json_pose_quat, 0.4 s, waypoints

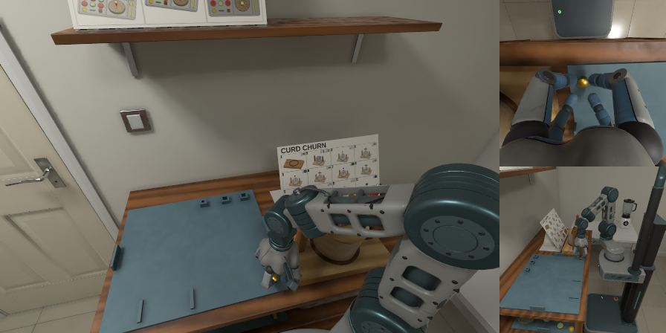R 321 -5 55, 1 0 -100, 73 69 0, 35, tips 0 -27 157, 27 0 157, 0 27 158, -27 0 157. Base. Head -13 38. Camera 24 143 705, 77 -18 -62, -23 -97 0
{"arm": {"position": [0.321, -0.005, 0.055], "rotation": [0.002, 0.395, 0.918, 0.002], "gripper": 0.035, "thumb": [0.000, -0.027, 0.157], "index": [0.027, 0.000, 0.157], "middle": [0.000, 0.027, 0.158], "ring": [-0.027, 0.000, 0.157]}, "base": [0.000, 0.000, 0.000], "head": [-0.229, 0.664]}

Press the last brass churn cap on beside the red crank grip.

{"arm": {"position": [0.321, -0.005, 0.031], "rotation": [0.004, 0.393, 0.920, -0.001], "index": [0.026, 0.000, 0.157], "middle": [0.000, 0.027, 0.157], "ring": [-0.028, 0.000, 0.157]}, "base": [0.000, 0.000, -0.001], "head": [-0.226, 0.663]}
